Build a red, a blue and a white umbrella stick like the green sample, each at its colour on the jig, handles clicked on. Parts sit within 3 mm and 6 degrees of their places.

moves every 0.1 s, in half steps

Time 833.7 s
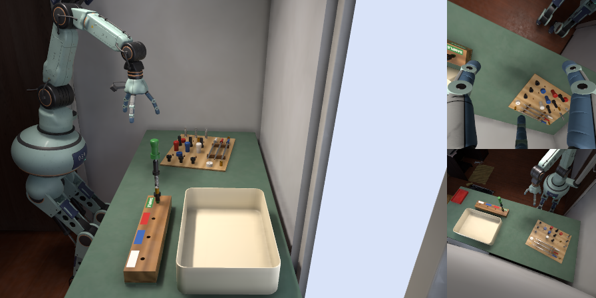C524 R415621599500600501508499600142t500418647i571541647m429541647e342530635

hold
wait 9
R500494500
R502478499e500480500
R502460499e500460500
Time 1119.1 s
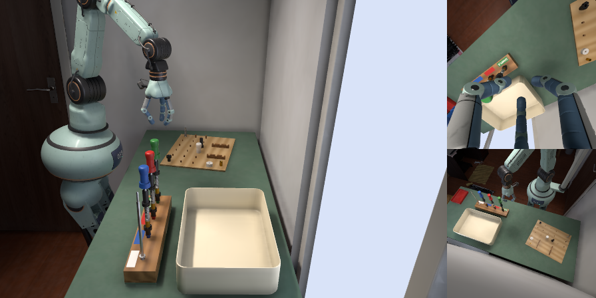C524 R446611556500600499589500545040t500472646i524514647m475514647e382508599

R499524604503498501500
R501528603502496499500
R498532602
R497536600502498499500
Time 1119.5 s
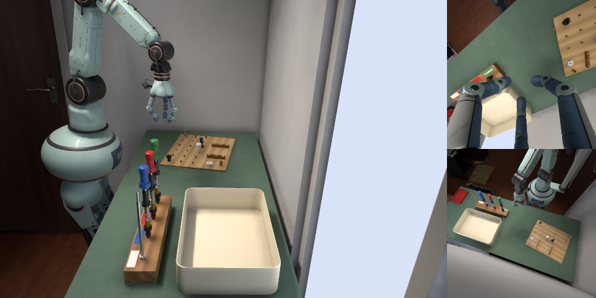C524 R446617579500600499588501547040t500472646i524514647m475514647e377507604

R497540598
R497546598503496501500
R496548597
R497552594502498499500
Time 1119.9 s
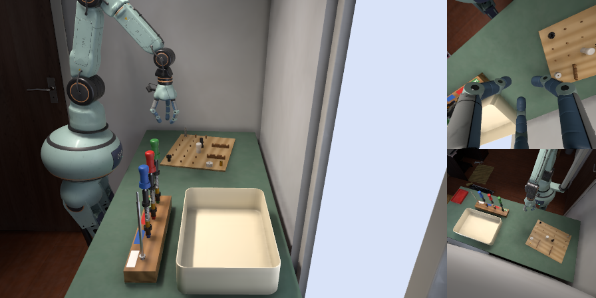C524 R444626598499600499587501548040t500472646i524514647m475514647e379507607

R497556594502498499500
R496556592504496499500
R496558592
R495558590
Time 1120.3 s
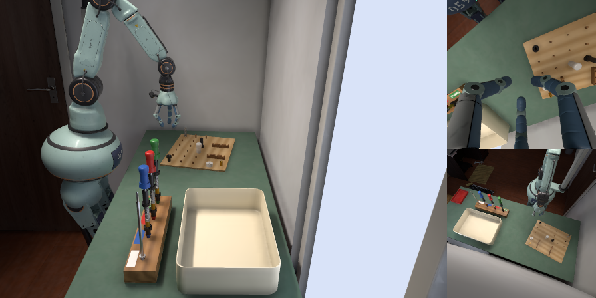C524 R443639621500600499586501550040t500472646i524514647m475514647e389510611

R495560590503498501500
R495560590
R495560590502498499500
R495560588
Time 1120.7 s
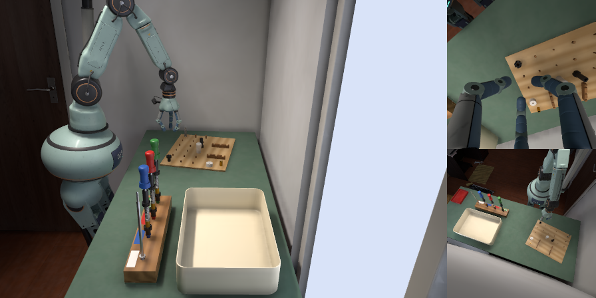C524 R441653641500600498586501551040t500472646i524514647m475514647e401516622

R495562588
R495564590
R493564589
R494560580502498499500
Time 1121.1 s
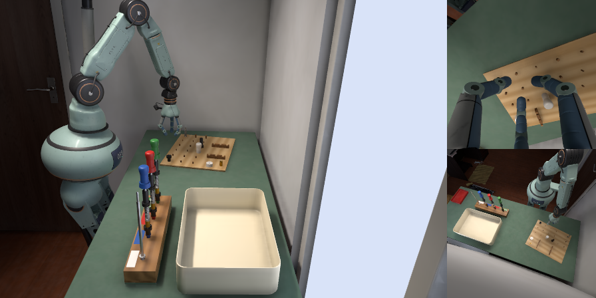C524 R439666660500600498586501552040t500472646i524514647m475514647e410525637

R495552569
R498540553
R499526535
R499514518
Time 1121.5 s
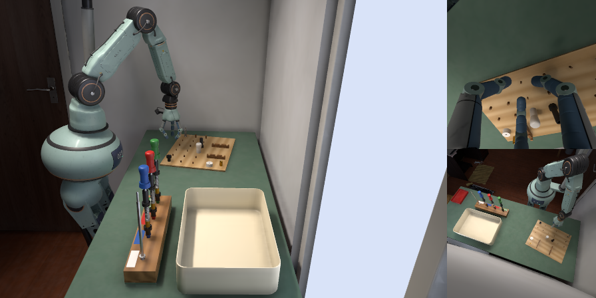C524 R438675672500600499585501552040t500472646i524514647m475514647e414533647

hold
hold
hold
B500498500
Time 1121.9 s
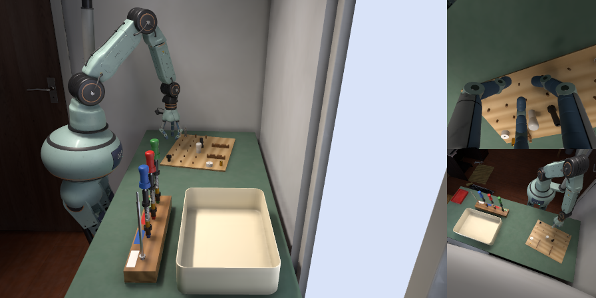C524 R438676673500600499585500552040t500472646i524514647m475514647e414533648

B500494500
B500487500
B500481500
B500476500
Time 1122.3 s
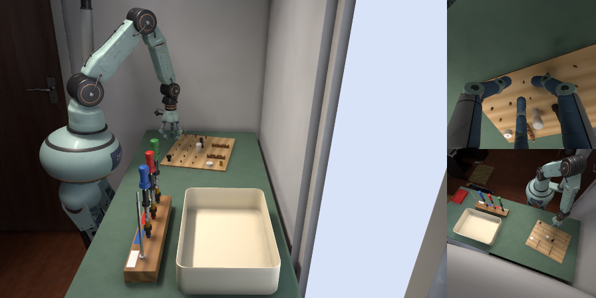C524 R438676669500600499585501552040t500472646i524514647m475514647e414533643

B501471500
B501468500
B500467500
B500466500
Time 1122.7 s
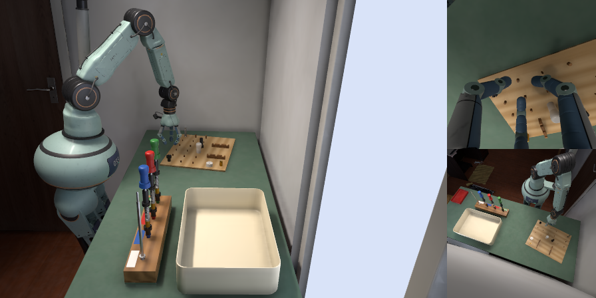C524 R439676654500600499585500552040t500472646i524514647m475514647e415533629

B500467500
B500469500
B500472500
B501476500
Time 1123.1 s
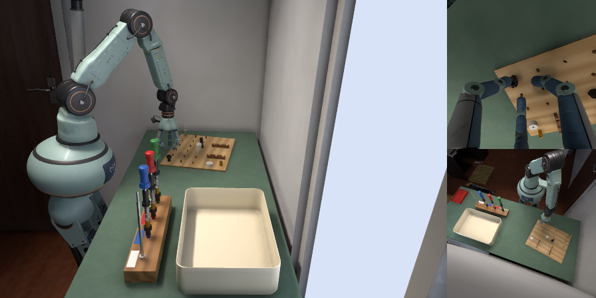C524 R439676641500600499585500552040t500472646i524514647m475514647e415533615

B501481500
B500487500
B500494500
hold
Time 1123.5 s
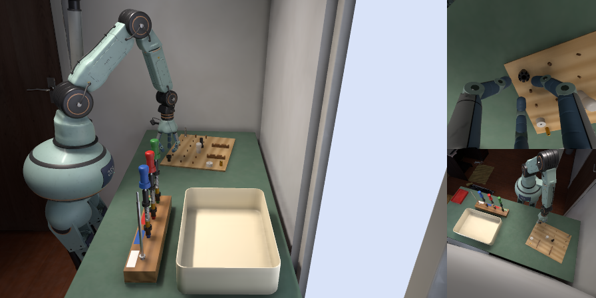C524 R439675634500600499585500552040t500472646i524514647m475514647e415533609

R500500504500500500500
R501500502
hold
hold
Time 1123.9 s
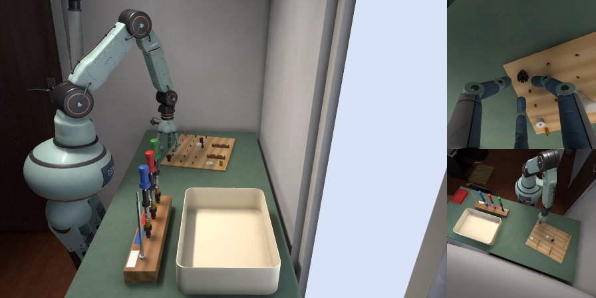C524 R439676634500600499585500552040t500472646i524514647m475514647e415533609

hold
R501502502i499500500m502499500
R499512503t500502500i495498499m504498499
R498524505t500507498i489494496m510494496
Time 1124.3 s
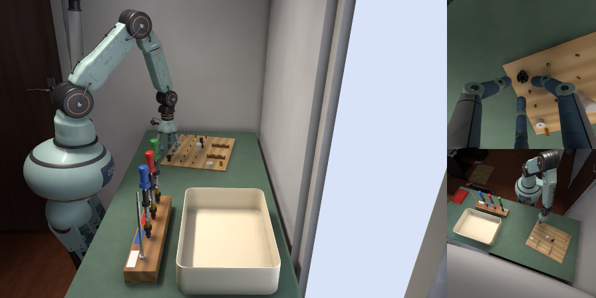C524 R439677635500600499585500552038t500472646i523513647m477513647e416534610

R498534505t500503499i495497498m504498498
R499538503t500499501i503501501m498502501
R498536501m495503502
R500528500502500499500t500498501
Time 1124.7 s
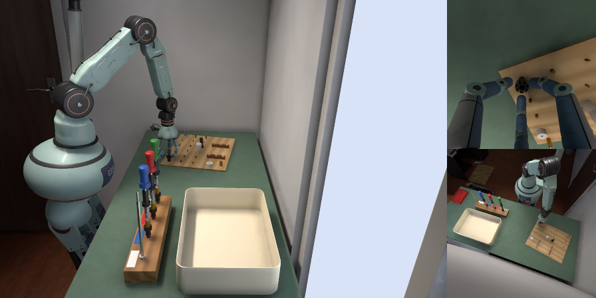C524 R439685635500600499585501552034t500474646i521512646m479512646e419540614

R500516500
Ri501501500
hold
hold
Rt500505500i495498500m504498500
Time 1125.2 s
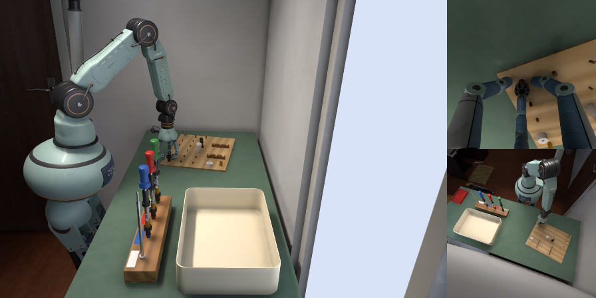C524 R439687635500600500585500552037t500474646i523513647m478513646e420541614

hold
Rt500505500i495497500
Rt500505500i495497500m504498500
Rt500505500i495497500m504498500
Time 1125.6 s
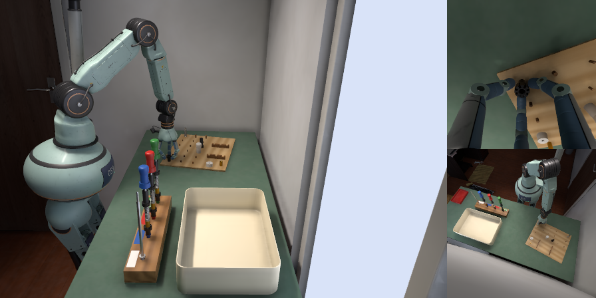C524 R439687635500600500585500552027t500479646i518511647m481511646e420541614

Rt500505500i495497500m504498500
Rt500501500i499499499m500499500
Rt500503498i495497497m504497498
Rt500505497i492495495m507496496
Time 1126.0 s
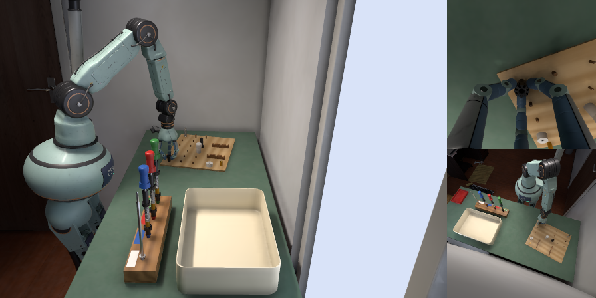C524 R439686635500600500585500552022t500482647i516509647m482510647e420541614

Ri493496496
Rt500506498i493496497m508496497
hold
hold
